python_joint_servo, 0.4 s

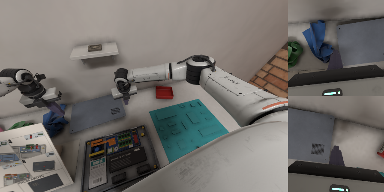R joints 81 21 -98 79 -110 71 65, 573 -96 857, 25 -2 -97, -4 -100 1, 0. L joints 84 29 -95 54 -90 78 -157, 620 267 891, 5 -1 -100, -4 -100 1, 0. Torso joints 400. Base. Head -24 47. Camera 143 -32 1368, 62 -28 -73, -41 -91 0
right.servo_j([1.413, 0.366, -1.711, 1.380, -1.920, 1.241, 1.143])
right.gripper.move(0.000)
left.servo_j([1.474, 0.511, -1.654, 0.941, -1.579, 1.364, -2.742])
left.gripper.move(0.000)
torso.move(0.400)
base.move(0.000, 0.000, 0.000)
head.move(-0.420, 0.819)

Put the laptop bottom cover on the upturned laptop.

right.servo_j([1.389, 0.286, -1.698, 1.194, -1.903, 1.200, 1.042])
left.servo_j([1.411, 0.486, -1.662, 0.886, -1.599, 1.292, -2.765])
